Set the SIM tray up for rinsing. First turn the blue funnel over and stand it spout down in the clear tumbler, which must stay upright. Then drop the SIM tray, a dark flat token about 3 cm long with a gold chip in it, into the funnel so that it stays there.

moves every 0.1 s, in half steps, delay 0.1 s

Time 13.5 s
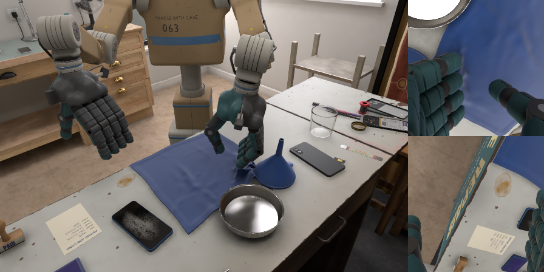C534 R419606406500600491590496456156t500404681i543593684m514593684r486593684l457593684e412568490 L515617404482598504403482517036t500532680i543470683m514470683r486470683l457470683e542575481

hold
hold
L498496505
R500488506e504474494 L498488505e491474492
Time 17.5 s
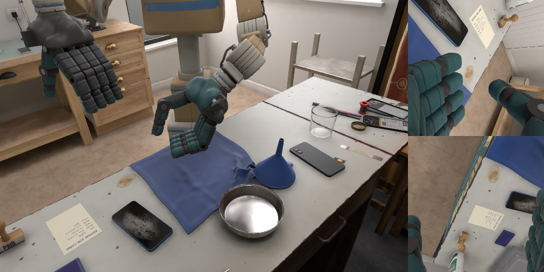C534 R419573406500600491590496456156t500404681i543593684m514593684r486593684l457593684e412535491 L472602397422553468443418501036t500532680i543470683m514470683r486470683l457470683e540571501

L475476489502456561500
L490456482505452564500
L506444475508448567500
L524440471513446569500
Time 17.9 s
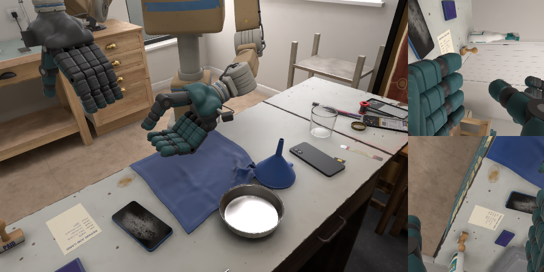C534 R419573406500600491590496456156t500404681i543593684m514593684r486593684l457593684e412535491 L470592391423513437497401484036t500532680i543470683m514470683r486470683l457470683e538582514

L546450474518446570500
R499496504 L565464480520446571500
L583482489523444573500
L597498499526444571500
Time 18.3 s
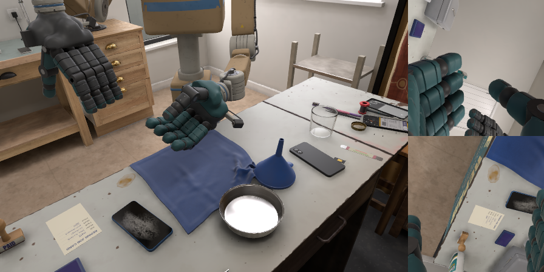C534 R419573406500600491590496456156t500404681i543593684m514593684r486593684l457593684e412535491 L486586386453492412555419479036t500532680i543470683m514470683r486470683l457470683e534588525

L606512506528446569500
L613510508524446564500
L614500506521448554500
L612488506518452547500
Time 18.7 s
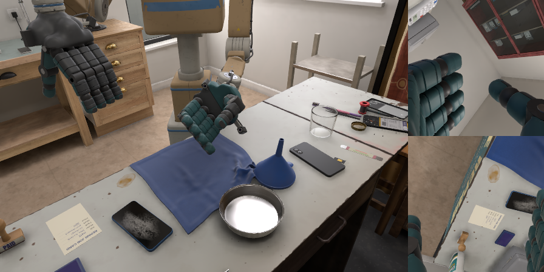C534 R419573406500600491590496456156t500404681i543593684m514593684r486593684l457593684e412534491 L510590386492496400589455495036t500532680i543470683m514470683r486470683l457470683e532592534

L606490513517454545500
L594500523518458540500
L582510529519460538500
L568518532519464538500
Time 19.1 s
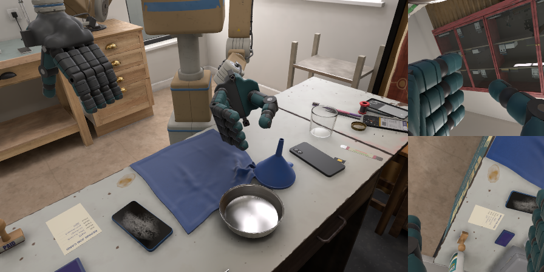C534 R419573406500600491590496456156t500404681i543593684m514593684r486593684l457593684e412534491 L530592390520512403597483518036t500532680i543470683m514470683r486470683l457470683e532593536

L554522534519468536500
L545528538519472532500
L534528539519476530500
L524526538518480528500
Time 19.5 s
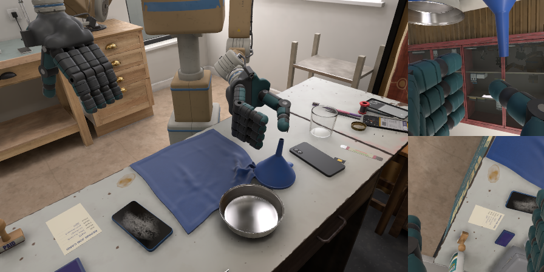C534 R419573406500600491590496456156t500404681i543593684m514593684r486593684l457593684e412534491 L539599398532532411594503535036t500532680i543470683m514470683r486470683l457470683e533594538

L517524537517482524500
L512522534515486520500
L504518530515488518500
L503516527513490514500
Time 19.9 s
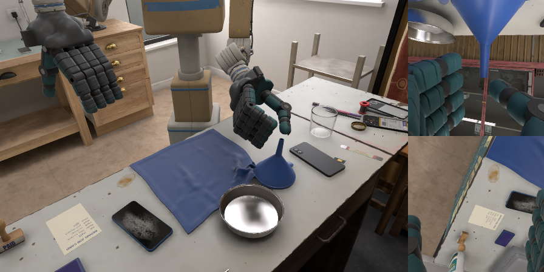C534 R419573406500600491590496456156t500404681i543593684m514593684r486593684l457593684e412534491 L542605405535547419589512545036t500532680i543470683m514470683r486470683l457470683e533594539

L501510521510492511500
L499508517507496508500
L498502513504498505500
L501500508503498503500
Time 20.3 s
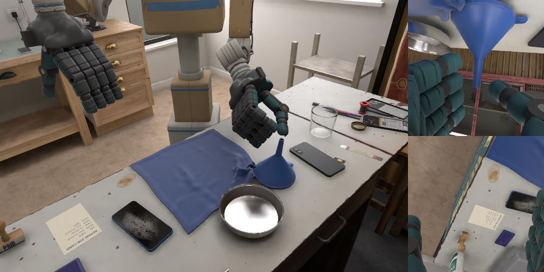C534 R419573406500600491590496456156t500404681i543593684m514593684r486593684l457593684e412534491 L542607408534553422586515548036t500532680i543470683m514470683r486470683l457470683e533594539

hold
hold
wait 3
L499494503
L498492505
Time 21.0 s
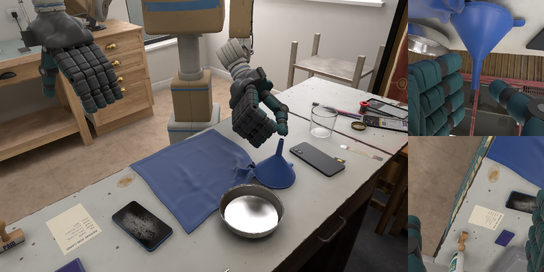C534 R419573406500600491590496456156t500404681i543593684m514593684r486593684l457593684e412534491 L542607408534553423586515548036t500532680i543470683m514470683r486470683l457470683e533594539

L498492505
hold
hold
L507514483501500504500t500497500i500503500m500503500r500503500l500503500
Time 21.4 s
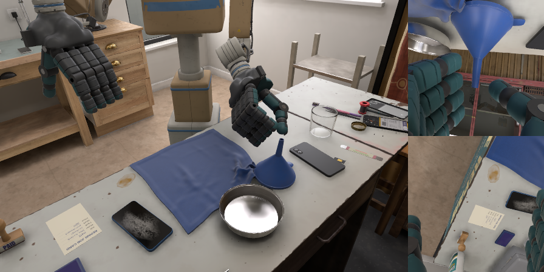C534 R419573406500600491590496456156t500404681i543593684m514593684r486593684l457593684e412534491 L542607408534553423586515548036t500532680i543470683m514470683r486470683l457470683e533594539

L513530464504500507500t500495500i500504500m500504500r500504500l500504500
L518532460505500509500i500504500m500504500r500504500l500504500
L515524470505500509500t500496500i500504500m500504500r500504500l500504500
L508512487t500496499i500501500m500501500r500501500l500501500
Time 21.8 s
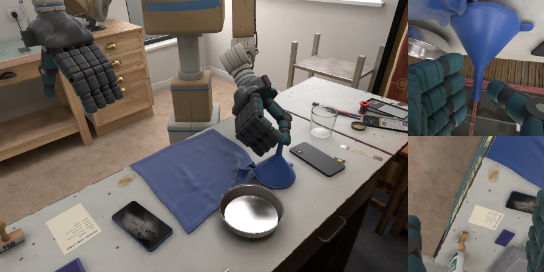C534 R419573406500600491590496456156t500404681i543593684m514593684r486593684l457593684e412534491 L544613400532557425585518549029t500529680i543474683m514474683r486474683l457474683e539591531

Lt500498500i500501500m500501500r500501500l500501500
Lt500496499i500501500m500501500r500501500l500501500
Lt500492497i500503499m500503499r500503499l500503499
Lt500499500i500500501m500500501r500500501l500500501
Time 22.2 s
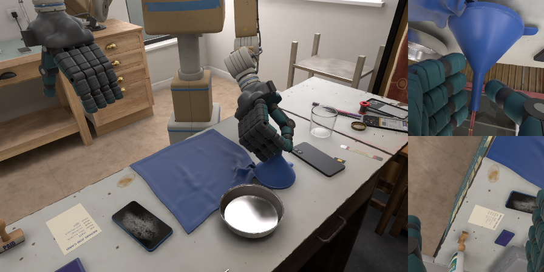C534 R419573406500600491590496456156t500404681i543593684m514593684r486593684l457593684e412535491 L545614400531558425585518549022t500524679i543476683m514476683r486476683l457476683e540591530

Lt500496499i500501500m500501500r500501500l500501500
L498496501t500504502
L498496501
hold
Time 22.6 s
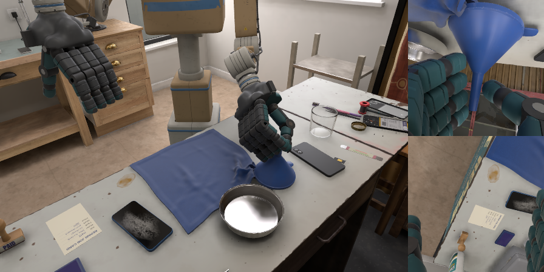C534 R419573406500600491590496456156t500404681i543593684m514593684r486593684l457593684e412534491 L545614399531558425585518549021t500524679i543477683m514477683r486477683l457477683e540591530

hold
L499496503t500501500
Lt500497500i500502500m500502500r500502500l500502500
Lt500495500i500504500m500504500r500504500l500504500
Lt500495500
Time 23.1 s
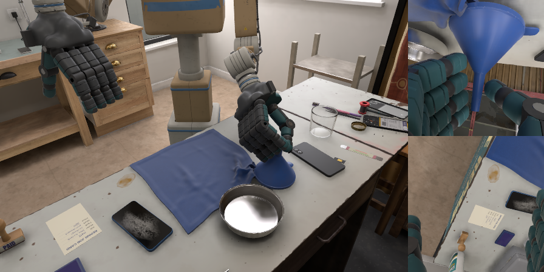C534 R419573406500600491590496456156t500404681i543593684m514593684r486593684l457593684e412534491 L545614399531558425585518549018t500524680i543479683m514479683r486479683l457479683e540591530

Lt500495500i500504500m500504500r500504500l500504500
Lt500495499i500504500m500504500r500504500l500504500
Lt500495499i500504500m500504500r500504500l500504500
Lt500500499i500504500m500504500r500499500l500504500
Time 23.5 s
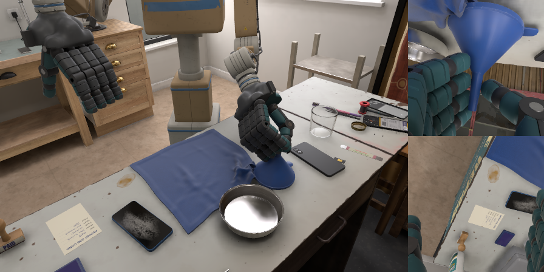C534 R419573406500600491590496456156t500404681i543593684m514593684r486593684l457593684e412534491 L545614399531558425585518549012t500521680i543483683m514483683r486483683l457483683e540591530

Lt500501500i500499500m500499500l500505500
Li500499500
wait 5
Lt500496499i500501500m500501500r500501500l500501500
Lt500490497i500504499m500504499r500504499l500504499
Lt500484494i500507498m500507498r500507498l500507498
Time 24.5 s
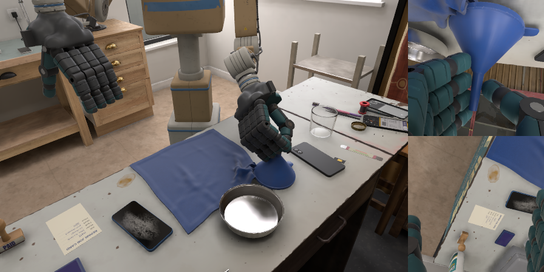C534 R419573406500600491590496456156t500404681i543593684m514593684r486593684l457593684e412534491 L545614399531558425585518549012t500521680i543483683m514483683r486483683l457483683e540591530

Lt500483493i500507497m500507497r500507497l500507497
Li500508497m500508497r500508497l500508497
L499494503
hold
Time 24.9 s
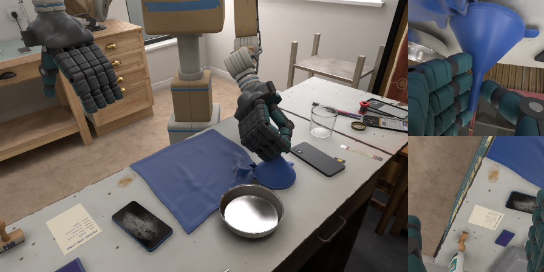C534 R419573406500600491590496456156t500404681i543593684m514593684r486593684l457593684e412534491 L545614399531558425585518549009t500519680i543485683m514484683r486485683l457485683e540591530

L499494503
hold
L499494503
L499490504
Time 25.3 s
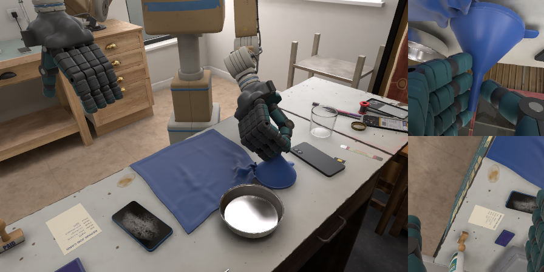C534 R419573406500600491590496456156t500404681i543593684m514593684r486593684l457593684e412534491 L545614399531558425585518549009t500519680i543485683m514485683r486485683l457485683e540591530

L501472510504502499500
L502456518509504501500
L503452520515504507500
L505460520522502514500
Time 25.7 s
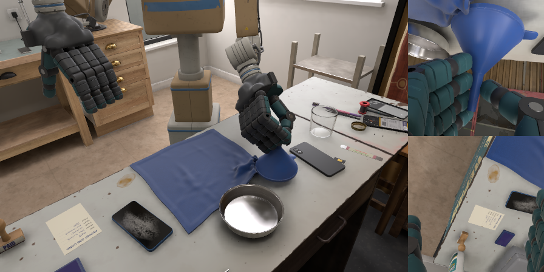C534 R419573406500600491590496456156t500404681i543593684m514593684r486593684l457593684e412534491 L545607402528564428586517548008t500519679i543485683m514485683r486485683l457485683e543590528

L502476512516502509500
L500490506
hold
hold
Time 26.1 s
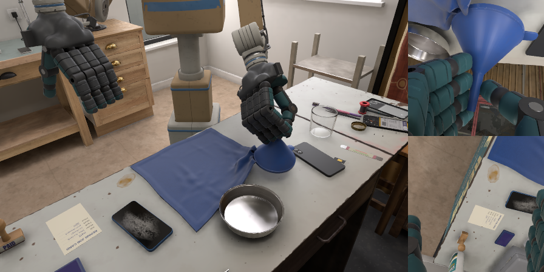C534 R419573406500600491590496456156t500404681i543593684m514593684r486593684l457593684e412534491 L546605403524570433586517549008t500519679i543485683m514485683r486485683l457485683e546588525

hold
hold
hold
L499496504
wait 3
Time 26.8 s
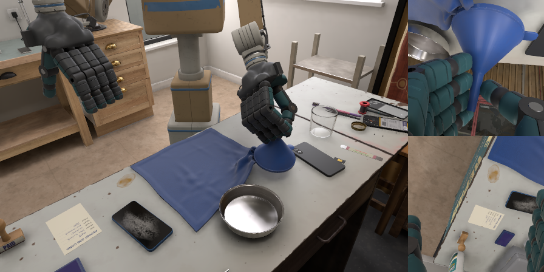C534 R419573406500600491590496456156t500404681i543593684m514593684r486593684l457593684e412534491 L546605404524570433586517549008t500519679i543485683m514485683r486485683l457485683e546588525

hold
hold
hold
hold
R498498505499528498500t500502500i500498500m500498500r500498500l500498500
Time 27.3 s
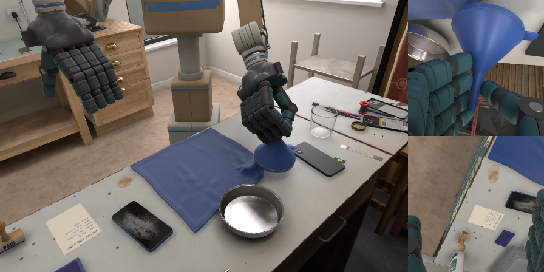C534 R419573406500600491590496456156t500404681i543593684m514593684r486593684l457593684e412534491 L546605404524570433586517549008t500519679i543485683m514485683r486485683l457485683e546588525

R498498505500558494500t500504500i500495500m500495500r500495500l500495500
R499496504499582492500t500504500
R499496504501596491500t500504500i500496500m500496500r500496500l500496500
R500496506501602489500t500504500i500496500m500496500r500496500l500496500
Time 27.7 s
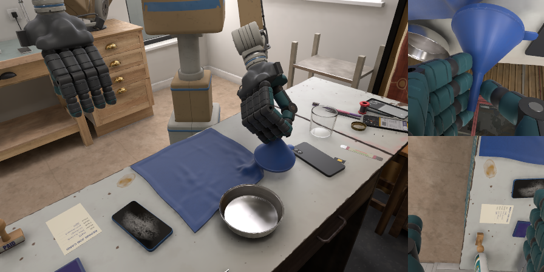C534 R419573406500600491559493419154t500408681i543588684m514588684r486588684l457588684e412534491 L546605404524570433586517549008t500519679i543485683m514485683r486485683l457485683e546588525

R498496507499602490500i500496500m500496500r500496500l500496500
R498498507499602490500t500503500i500496500m500496500r500496500l500496500
R499498504501602489500t500503499i500496499m500496499r500496499l500496499
R499498504501604489500t500503499i500496499m500496499r500496499l500496499
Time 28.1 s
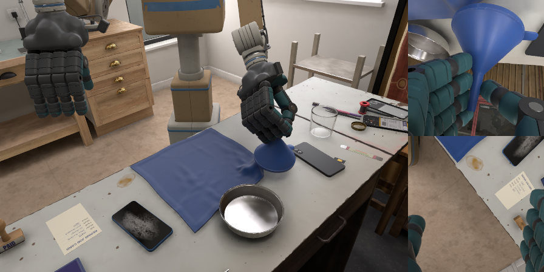C534 R419573406500600491474491404144t500413681i543582684m514582684r486582684l457582684e412534491 L546605404524570433586517549008t500519679i543485683m514485683r486485683l457485683e546588525

R498496505501602491500t500503499i500496500m500496500r500496500l500496500
R498496507499596492500t500504499i500495500m500495500r500495500l500495500
R500496506499590492500t500504500i500494500m500494500r500494500l500494500
R500498506499580492500t500505500i500495500m500495500r500495500l500495500
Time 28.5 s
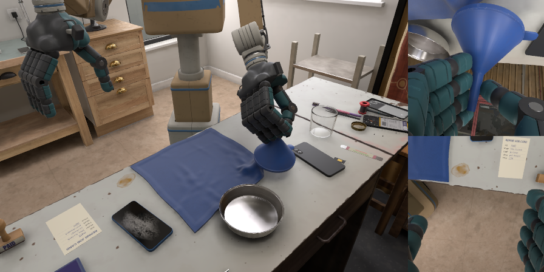C534 R419573406499600491419494441136t500416680i543578683m514578683r486578683l457578683e412534491 L546605404524570433586517549008t500519679i543485683m514485683r486485683l457485683e546588525

R501500504499564492500t500505500i500495500m500495500r500495500l500495500
R520520502499538490500t500505500i500495500m500495500r500495500l500495500
R544544498497514486500t500504500i500495500m500495500r500495500l500495500
R563562498495504480500t500504500i500494500m500494500r500494500l500494500
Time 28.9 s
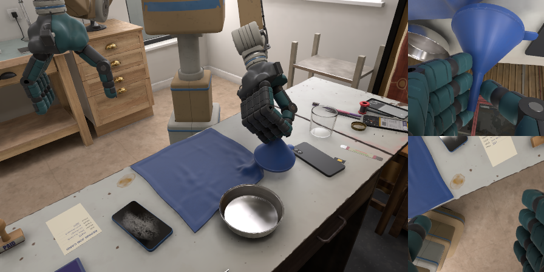C534 R422577406503600491402501478124t500422681i543571683m514571683r486571683l457571683e414537492 L546605404525570433586517549008t500519679i543485683m514485683r486485683l457485683e546588525

R570568500497504478500t500504500i500494500m500494500r500494500l500494500
R575568504496504476500t500504500i500494500m500494500r500494500l500494500
R578566505495506474500t500504500i500494500m500494500r500494500l500494500
R579564509497510472500t500504500i500494500m500494500r500494500l500494500
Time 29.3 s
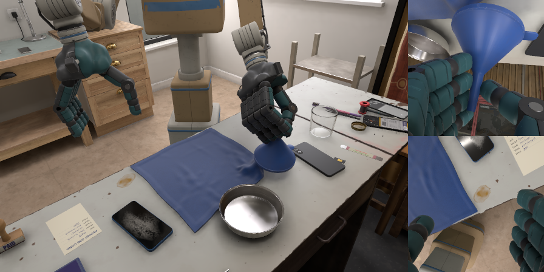C534 R438592404519597488403517481113t500426681i543565683m514565683r486565683l457565683e418545495 L546605404524570433586517549008t500519679i543485683m514485683r486485683l457485683e546588525

R580562511499512471500t500504500i500494500m500494500r500494500l500494500
R582558512499512471500t500505500i500494500m500494500r500494500l500494500
R583556514499514471500t500505500i500494500m500494500r500494500l500494500
R584554518500516470500t500505500i500495500m500495500r500495500l500495500
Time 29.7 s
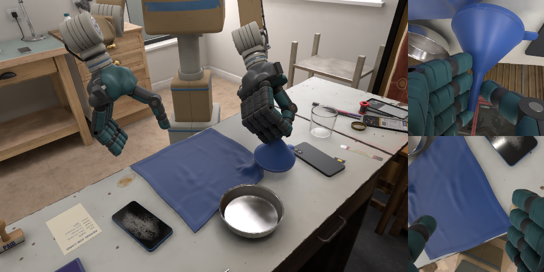C534 R459608406540590485408539492101t500430680i543557683m514557683r486557683l457557683e422553499 L546605404524570433585517549008t500519679i543485683m514485683r486485683l457485683e546588525

R586552522502518470500t500505500i500495500m500495500r500495500l500495500
R582546523504518469500t500505500i500495500m500495500r500495500l500495500
R580540524505520466500t500505500i500495500m500495500r500495500l500495500
R575528523506522468500t500505500i500495500m500495500r500495500l500495500
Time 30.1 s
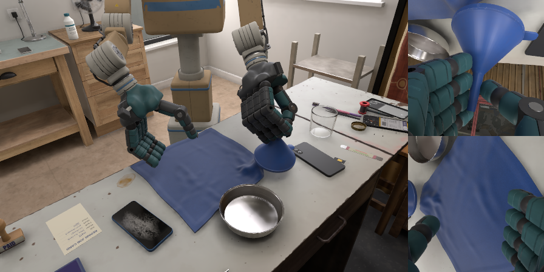C534 R479619409557580481420559506090t500435680i543551683m514551683r486551683l457551683e427560504 L546605404524570433586517549008t500519679i543485683m514485683r486485683l457485683e546588525

R571518522507522470500t500505500i500495500m500495500r500495500l500495500
R565508522507520472500t500505500i500495500m500495500r500495500l500495500
R551504521507518477500t500505500i500495500m500495500r500495500l500495500
R528500514504512486500t500505500i500495500m500495500r500495500l500495500
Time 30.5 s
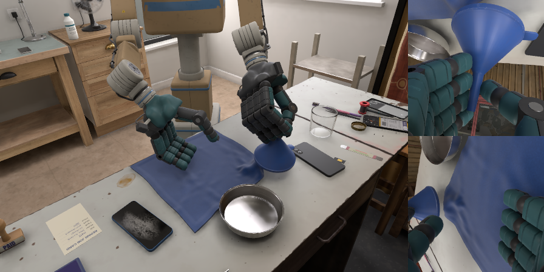C534 R493622412569568476435573522080t500440680i543546683m514546683r486546683l457546683e432566510 L546605404524570433586517549008t500519679i543485683m514485683r486485683l457485683e546588525

R507496508t500505500i500495500m500495500r500495500l500495500
Rt500505500i500495500m500495500r500495500l500495500
Rt500505500i500495500m500495500r500495500l500495500
Rt500505500i500495500m500495500r500495500l500495500
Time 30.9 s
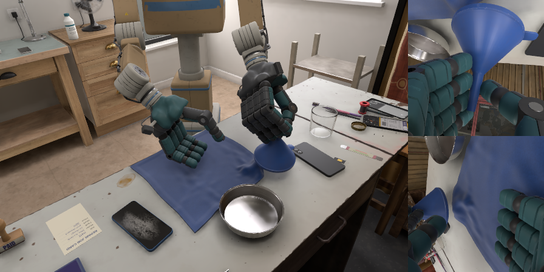C534 R494622413570567475437574523069t500445680i543540683m514540683r486540683l457540683e432567511 L546605404524570433586517549008t500519679i543485683m514485683r486485683l457485683e546588525

Rt500505500i500495500m500495500r500495500l500495500
Rt500505500i500495500m500495500r500495500l500495500
Rt500505500i500495500m500495500r500495500l500495500 Lt500486495m500509497r500508497
Rt500505500i500495500m500495500r500495500l500495500
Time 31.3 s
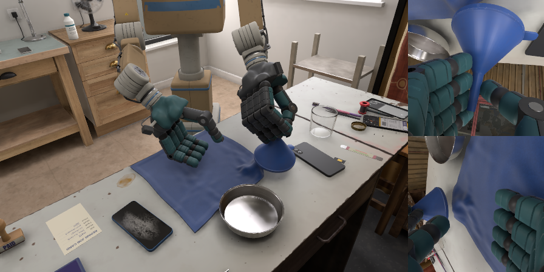C534 R494622413570567475437574523060t500449680i543535683m514535683r486535683l457535683e432567511 L546605404524570433586517549008t500519679i543485683m514485683r486485683l457485683e546588525

Rt500505500i500495500m500495500r500495500l500495500
Rt500505500i500495500m500495500r500495500l500495500
Rt500505500i500495500m500495500r500495500l500495500
Rt500505500i500495500m500495500r500495500l500495500
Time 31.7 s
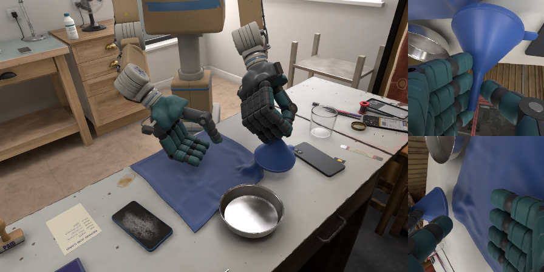C534 R494622413570567475437574523048t500454680i543528683m514528683r486528683l457528683e432567511 L546605404524570433586517549008t500519680i543485683m514485683r486485683l457485683e546588525

Rt500505500i500495500m500495500r500495500l500495500
Rt500505500i500495500m500495500r500495500l500495500
Rt500505500i500495500m500495500r500495500l500495500
Rt500505500i500495500m500495500r500495500l500495500
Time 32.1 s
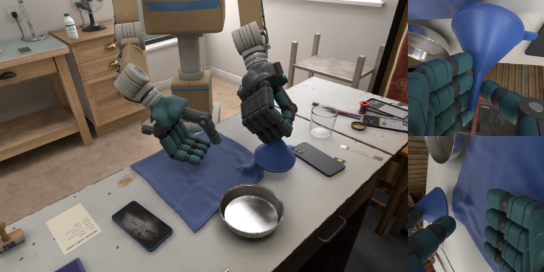C534 R494622413570567475437574523039t500458681i543523683m514523683r486523683l457523683e432567511 L546605404524570433586517549008t500519680i543485683m514485683r486485683l457485683e546588525

Rt500505500i500495500m500495500r500495500l500495500
Rt500505500i500495500m500495500r500495500l500495500
Rt500506500i500495500m500495500r500495500l500495500
Rt500506500i500495500m500495500r500495500l500495500
